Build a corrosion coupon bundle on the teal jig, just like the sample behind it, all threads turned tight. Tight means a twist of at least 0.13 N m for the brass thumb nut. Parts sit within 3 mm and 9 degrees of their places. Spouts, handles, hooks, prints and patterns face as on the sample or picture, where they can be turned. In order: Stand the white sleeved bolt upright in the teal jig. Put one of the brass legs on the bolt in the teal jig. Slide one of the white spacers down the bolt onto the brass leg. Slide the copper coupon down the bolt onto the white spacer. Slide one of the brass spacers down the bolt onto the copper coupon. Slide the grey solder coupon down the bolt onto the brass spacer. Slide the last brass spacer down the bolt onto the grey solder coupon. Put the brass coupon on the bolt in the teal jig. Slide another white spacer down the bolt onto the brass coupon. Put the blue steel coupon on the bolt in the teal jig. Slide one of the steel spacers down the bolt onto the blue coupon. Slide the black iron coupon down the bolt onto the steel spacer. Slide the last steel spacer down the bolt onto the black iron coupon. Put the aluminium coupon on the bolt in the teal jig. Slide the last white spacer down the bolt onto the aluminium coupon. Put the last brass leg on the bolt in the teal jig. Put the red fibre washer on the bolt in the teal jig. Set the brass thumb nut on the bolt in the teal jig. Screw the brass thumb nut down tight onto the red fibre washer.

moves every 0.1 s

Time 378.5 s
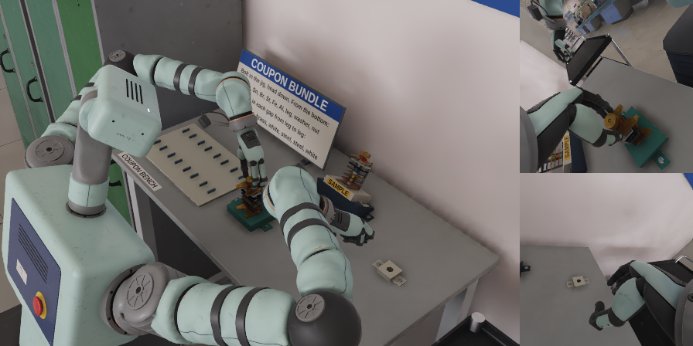C538 R545695454508593537598500478021t514516591i514563592m505537562e524650368 L500708517499600500440499580032t513483605i520438606m506439606e422663567

L499498499500467499500
L499498498499481499500
hold
hold
hold
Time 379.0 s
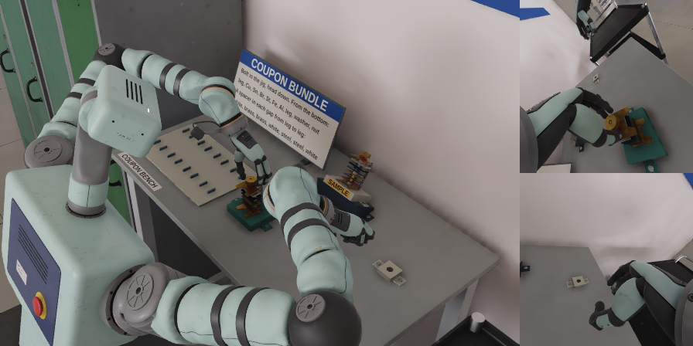C538 R545695454508593537598500478021t514516591i514563592m505537562e524650368 L500708517500600499418500557032t513483605i520438606m506439606e418660567

Lt500496500i500505500m500503500
L498499500t500494500i500507500m500506500
L498499500501500500500t500494500i500507500
Lt500495500i500508500m500506500
Lt500496500i500508499m500506500
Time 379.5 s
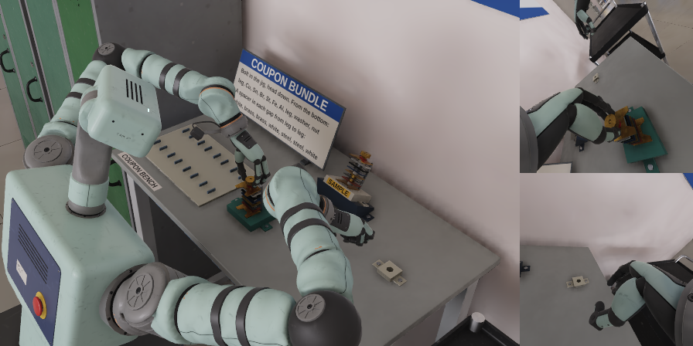C538 R545695454508593537598500478021t514516591i514563592m505537562e524650368 L500708517500600500418500557020t513478605i521446606m506445606e418659567

Lt500501500i499502499m500506500
Lt500494499i499504499m499502499
Lt501488497i498506498m499503498
L499499500t501485496i499507498
Lt501489497i499506498
